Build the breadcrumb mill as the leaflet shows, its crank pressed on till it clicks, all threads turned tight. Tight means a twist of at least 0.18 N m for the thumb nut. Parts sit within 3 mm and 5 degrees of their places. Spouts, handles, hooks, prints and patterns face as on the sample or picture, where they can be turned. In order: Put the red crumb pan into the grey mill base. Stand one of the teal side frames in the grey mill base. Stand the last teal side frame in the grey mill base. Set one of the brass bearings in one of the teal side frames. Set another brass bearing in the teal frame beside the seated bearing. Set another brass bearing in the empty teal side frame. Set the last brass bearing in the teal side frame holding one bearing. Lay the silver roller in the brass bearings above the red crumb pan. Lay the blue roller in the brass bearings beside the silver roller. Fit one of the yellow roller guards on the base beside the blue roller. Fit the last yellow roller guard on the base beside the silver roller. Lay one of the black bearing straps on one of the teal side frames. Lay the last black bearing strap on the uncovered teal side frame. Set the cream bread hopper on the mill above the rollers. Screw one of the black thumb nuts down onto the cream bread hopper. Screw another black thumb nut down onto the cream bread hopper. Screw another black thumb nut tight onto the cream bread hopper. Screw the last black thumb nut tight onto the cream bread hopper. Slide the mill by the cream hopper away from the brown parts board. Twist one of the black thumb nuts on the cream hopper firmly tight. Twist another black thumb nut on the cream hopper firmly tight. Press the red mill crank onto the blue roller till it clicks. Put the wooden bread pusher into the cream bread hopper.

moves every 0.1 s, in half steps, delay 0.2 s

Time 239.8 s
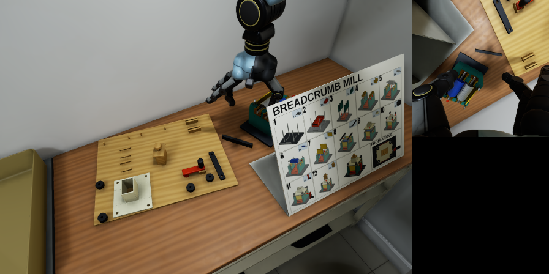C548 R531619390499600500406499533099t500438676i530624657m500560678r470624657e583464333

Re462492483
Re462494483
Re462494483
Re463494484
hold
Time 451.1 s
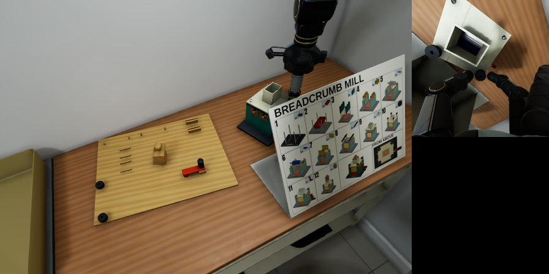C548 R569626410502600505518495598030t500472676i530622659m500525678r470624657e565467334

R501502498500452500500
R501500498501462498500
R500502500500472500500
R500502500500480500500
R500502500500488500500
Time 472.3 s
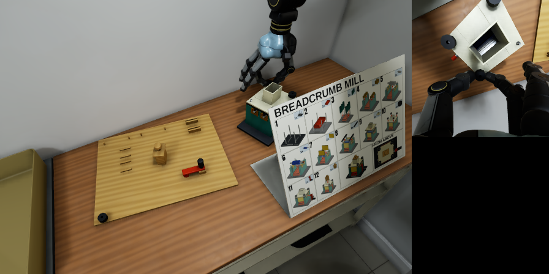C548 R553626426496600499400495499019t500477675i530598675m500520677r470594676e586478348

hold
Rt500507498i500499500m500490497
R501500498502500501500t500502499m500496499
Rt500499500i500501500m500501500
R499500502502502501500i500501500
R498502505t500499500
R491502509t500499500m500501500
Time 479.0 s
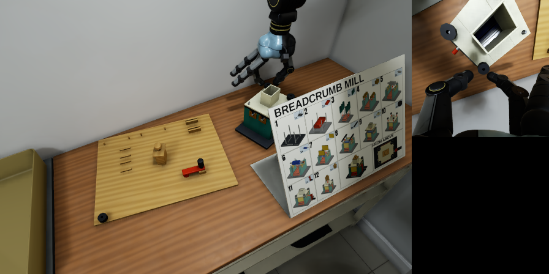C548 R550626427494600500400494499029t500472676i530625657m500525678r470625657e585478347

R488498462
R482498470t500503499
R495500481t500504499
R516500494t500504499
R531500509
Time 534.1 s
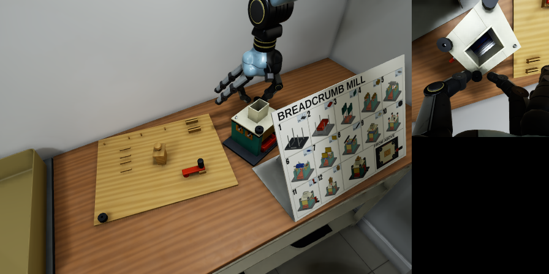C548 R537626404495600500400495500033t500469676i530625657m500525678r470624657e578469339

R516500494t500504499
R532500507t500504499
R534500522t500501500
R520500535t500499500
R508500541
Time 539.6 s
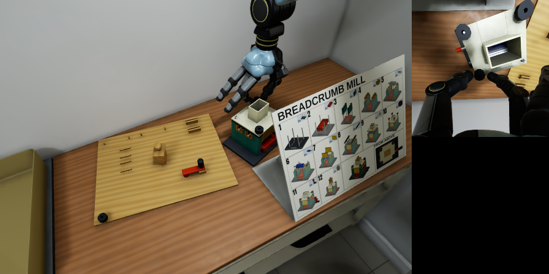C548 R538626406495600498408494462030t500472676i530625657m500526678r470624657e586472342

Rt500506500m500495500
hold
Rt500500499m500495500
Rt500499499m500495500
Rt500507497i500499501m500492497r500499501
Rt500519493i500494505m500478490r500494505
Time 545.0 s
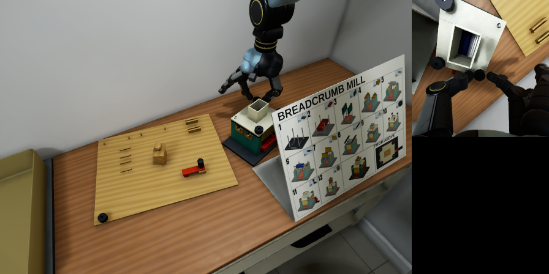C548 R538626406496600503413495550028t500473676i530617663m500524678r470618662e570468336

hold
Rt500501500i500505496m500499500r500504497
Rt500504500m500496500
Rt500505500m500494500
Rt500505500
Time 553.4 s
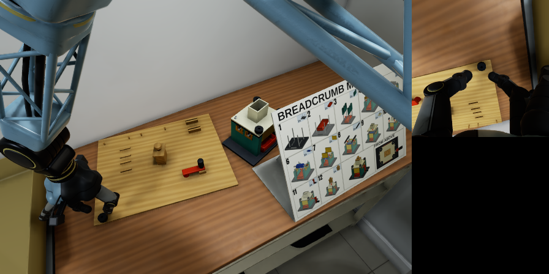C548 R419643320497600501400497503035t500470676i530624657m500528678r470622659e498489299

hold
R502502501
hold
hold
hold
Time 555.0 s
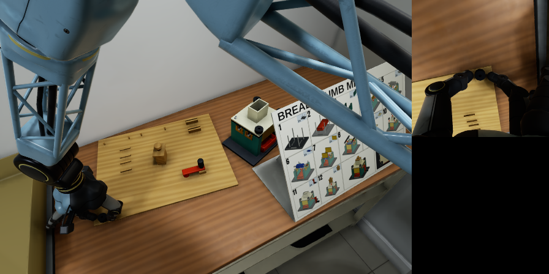C548 R418654320496600500400496500030t500472676i530624657m500526678r470624657e494497301

hold
R500502500500502500500
R500504500
R500504500
R500500500
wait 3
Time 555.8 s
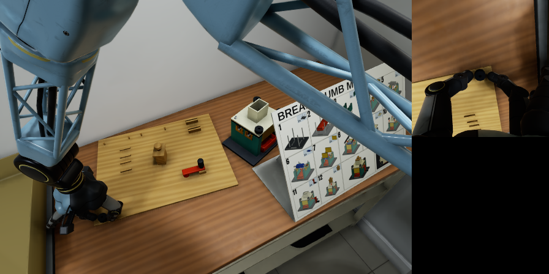C548 R418654320496600500400496501030t500472676i530624657m500526678r470625657e494497301

hold
Rt500499501
hold
Rt500503500m500496500
Rt500505500m500495500
Rt500505500m500495500
Rt500505500m500495500
Rt500501499m500498499
Rt500504498i500497503m500493497r500497503
Rt500508497i500493506m500487495r500493506
Rt500510497m500486495
Ri500492506r500492506
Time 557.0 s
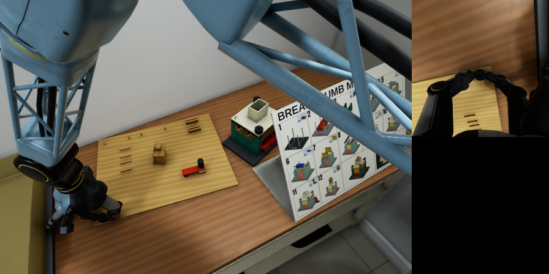C548 R418654320496600500400496501023t500475676i530624657m500521678r470624657e494497301

Ri500492506r500492506
Ri500492506r500492506
Ri500492505r500492505
Ri500492505r500492505
R502492501i500492505r500492505
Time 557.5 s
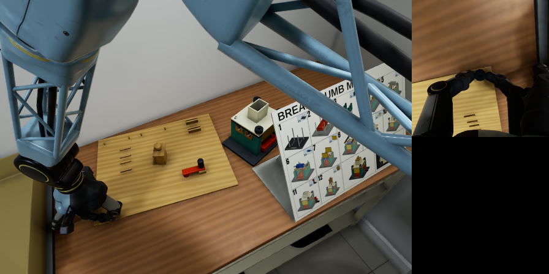C548 R418654320496600500400496501021t500476675i530613666m500520677r470613667e494497301

R502482501i500492505r500492505
R507470505500502500500i500492504r500493504
R517460510500506500500
R539454526500514500500
R562452543500522500500i500496502r500498501
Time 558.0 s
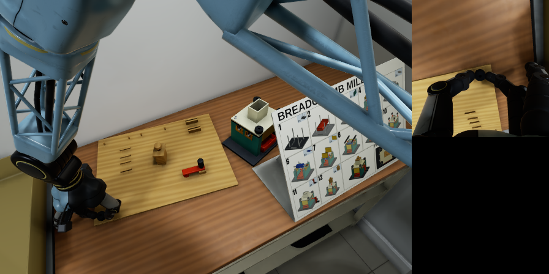C548 R419651321496600500400496501021t500476675i530601674m500520677r470601674e495495301

R585458559498528499500
R599464568498534499500
R604468572500538500500
R605470570500538500500
R606472573499536497500
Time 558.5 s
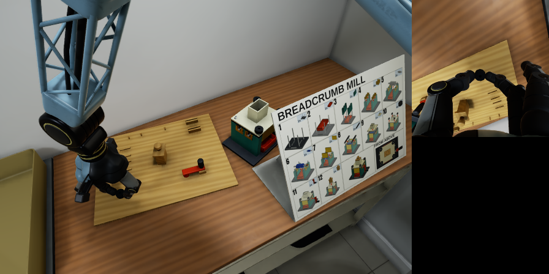C548 R437639333496600501403496523021t500476675i530595676m500520677r470598675e508481304

R606472573499536497500
R606472573500538500500
R606472571500538500500
R607472574499536497500
R605472575499536497500
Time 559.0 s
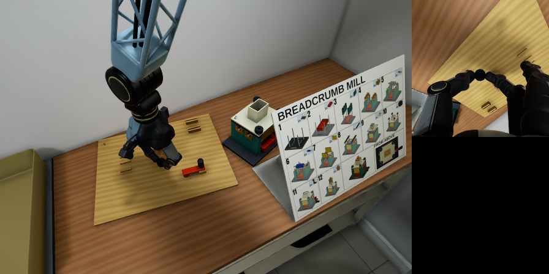C548 R468631354496600502419495559021t500476675i530594677m500520677r470598675e527468311

R606472573500538500500
R606470573500538500500
R605472570499536497500
R602474571501536498500
R593480563501532498500
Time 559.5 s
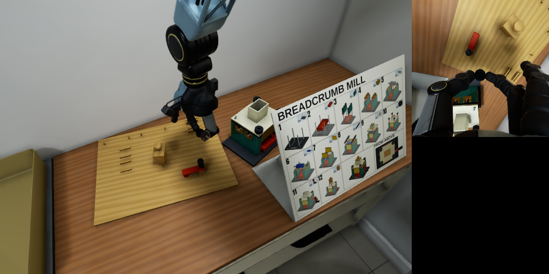C548 R494624372496600503441496581021t500476675i530594677m500520677r470598675e539462315

R580484553500528500500
R555496539500520500500
R536508527501512498500
R519514513501506498500
R507514503
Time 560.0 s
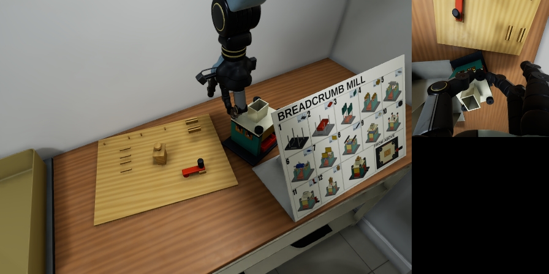C548 R516619387498600503466496594021t500476675i530594677m500520677r470598675e549460319

R502510501
R500506500
hold
hold
hold
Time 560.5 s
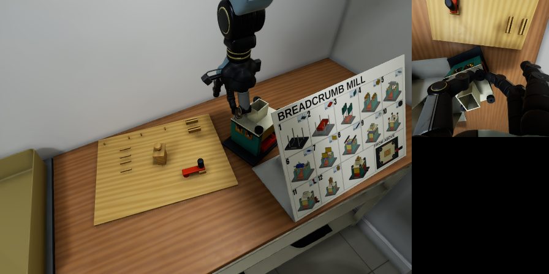C548 R519622389498600504468496595021t500476675i530594677m500520677r470598675e549462321

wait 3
R502500496497498501500
R501502494
hold
R501502498
R502506501
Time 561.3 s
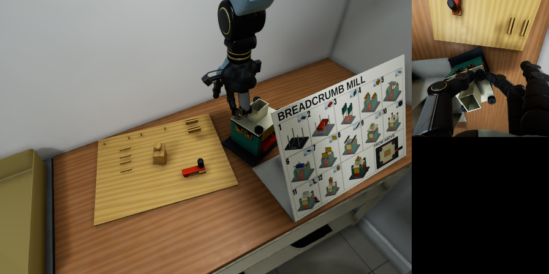C548 R519623388498600503468497595021t500476675i530594677m500520677r470598675e549462321

R502510501
R500510500
R500510500
R500510500
R500512500
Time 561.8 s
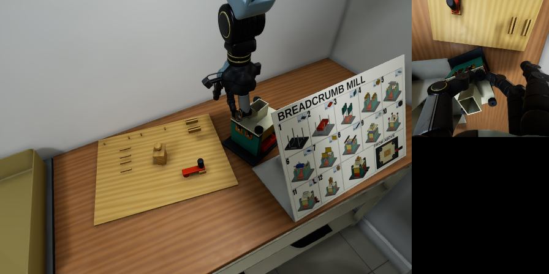C548 R519625388498600503468497595021t500477675i530594677m500520677r470598675e549463322

R498510499
R500498500
R500498500
hold
hold
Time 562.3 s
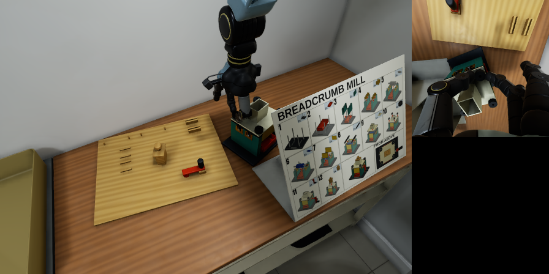C548 R519625388498600503468497595021t500476675i530594677m500520677r470598675e549464323

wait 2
R498500499500514500500
R498500499500528500500
R500500500500534500500
R500502500500534500500
R500502500500534500500
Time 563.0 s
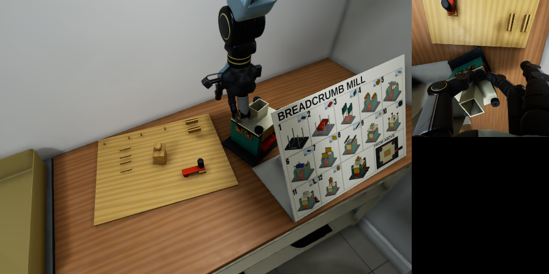C548 R519625388498600503477497597021t500477675i530594677m500520677r470598675e547464322

R498500499500532500500
R498500499500520500500
hold
hold
R499502502503498499500t500507498m500490497r500499500
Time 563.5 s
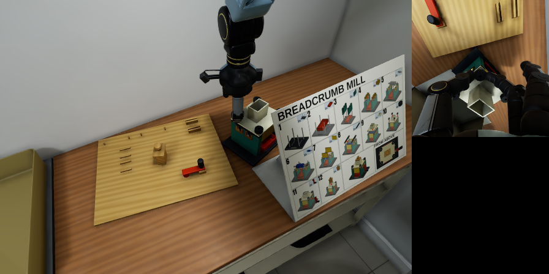C548 R519625388499600503505497600021t500477675i530594677m500520677r470598675e543464320

R500502500503500497500t500502499m500497499
R502500501t500499500m500501500r500501500
R505502502r500501500
R511502509t500499500
R513500515t500499500m500501500
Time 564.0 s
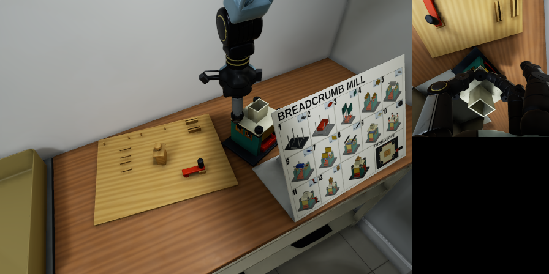C548 R519625388500600505505495600023t500475676i530594677m500522678r470598675e542464319

R493500512t500498500m500502500
R470500509t500500499
R463500514t500502499
R470500519t500504499m500501500
R485500504t500504499
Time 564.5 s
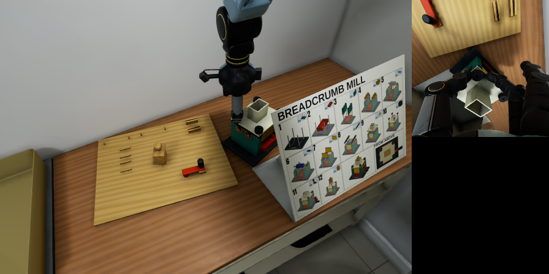C548 R518626390500600504505496600030t500470676i530594677m500523678r470598675e541465320

R494500484t500505499
R507500468t500504499
R520498465t500501500i500513493m500501500r500511494
R535500476t500499500i500519490r500515491
R542500490i500523486m500501500r500514491
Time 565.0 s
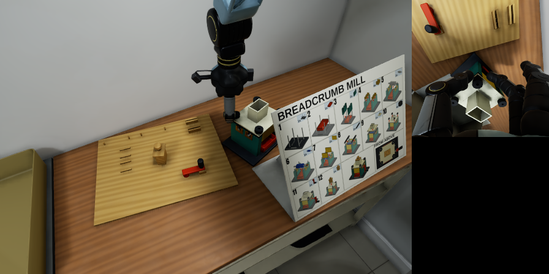C548 R514626389501600505506495600027t500474675i530594677m500524678r470598675e539465319

R541502487i500514490r500510493
R530500482m500496499r500509493
R517500497i500505496m500495499
R505500518i500505496
R493502532i500509493m500499500r500503497
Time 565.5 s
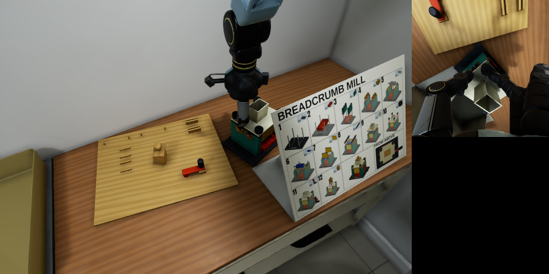C548 R523626384500600505505495600031t500473675i530615665m500527678r470616665e544462317

R481500533t500499500i500505496r500504497
R466498522i500504496m500501500r500504496
R458500510i500503497r500504497
R461500514t500502500i500502498
R470500518r500501499
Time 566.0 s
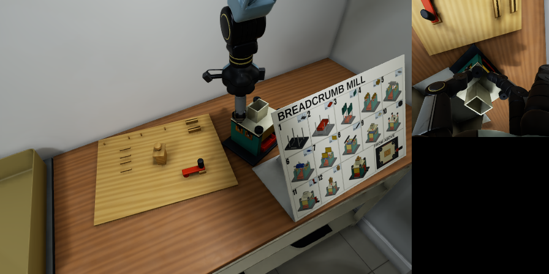C548 R519626390500600504505496600032t500470676i530622659m500525678r470623659e541465320

R483500503t500503500
R494500484t500504500
R509500469t500502500
R522500466
R535500476t500499500
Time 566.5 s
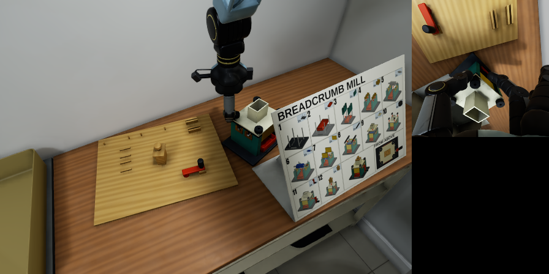C548 R514626390501600504505496600030t500472676i530624657m500525678r470624658e539466320

R542500490i500501499
R541500487
R530500482m500495499
R512498499
R496500520m500496500
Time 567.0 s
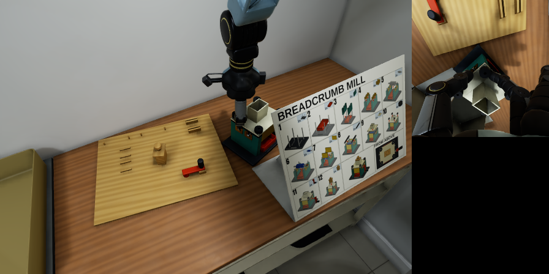C548 R523626384500600505505495600033t500472676i530625657m500528678r470624657e544462318

R481502524m500498500
R471502516m500501500
R477498507
hold
Rr500501499
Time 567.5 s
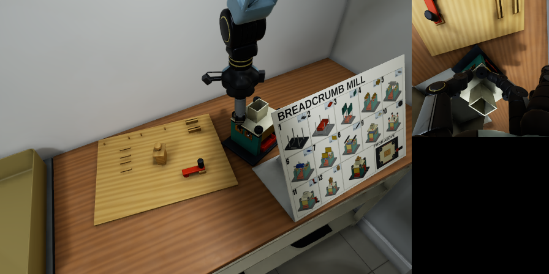C548 R520626388500600504505496600029t500472676i530625657m500524678r470624657e542464319

R500500500
R498500499
hold
hold
R504498502502500501500
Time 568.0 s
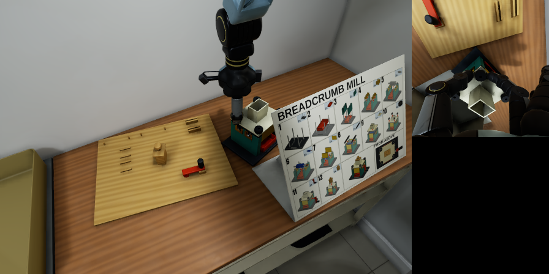C548 R519626388500600505505495600030t500472676i530625657m500526678r470625656e542464319

R507498503
R512498507
R511500514
R491500511
R468500508
R462500512t500503499
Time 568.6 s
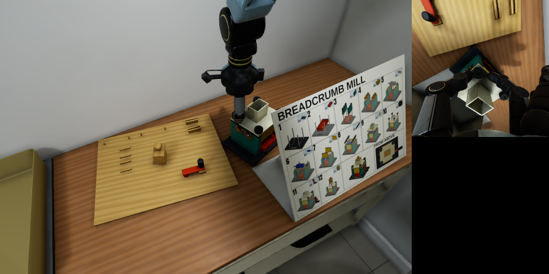C548 R521626389500600505505495600031t500471676i530625657m500526678r470625656e543464320

R470502518t500504499
R485500504
R497500483t500504499
R507498468t500502500
R520498465t500499500
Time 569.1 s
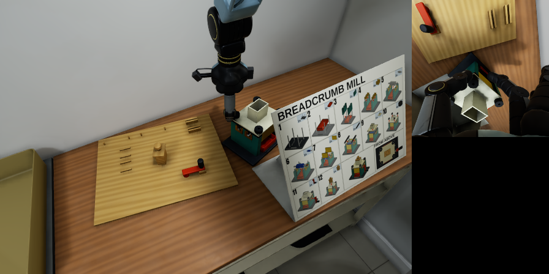C548 R514626392500600505505495600031t500472676i530625657m500526678r470625656e539467320

R534500478t500499500
R542500488
R541502487m500497500
R529500484m500495499
R515500496m500495499
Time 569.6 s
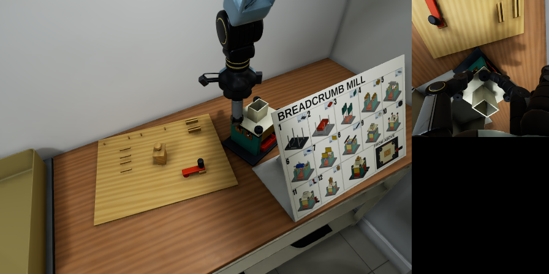C548 R520626386500600506505494600034t500472676i530625657m500530679r470625656e542463318

R505500518
R493500532m500499500
R478500534m500501500
R464500521
R458500510
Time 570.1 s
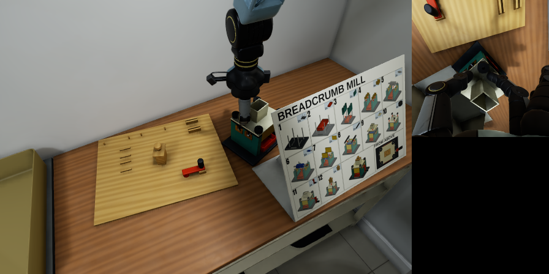C548 R523626388500600505506495600029t500472676i530625657m500525678r470625656e544464320

R463500514
R472500518
R485500504t500503500
R495498482
R507498468
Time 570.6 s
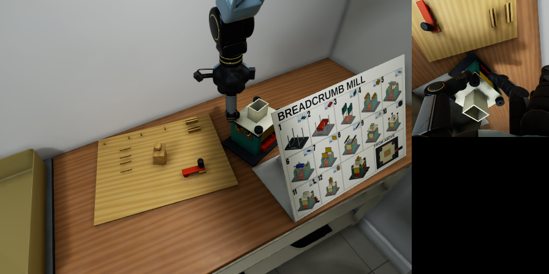C548 R514626392500600505505495600032t500470676i530625657m500526678r470625656e539467320

R522500466
R536500479t500499500
R542500488t500499500
R539500486m500497500
R529500484m500495500
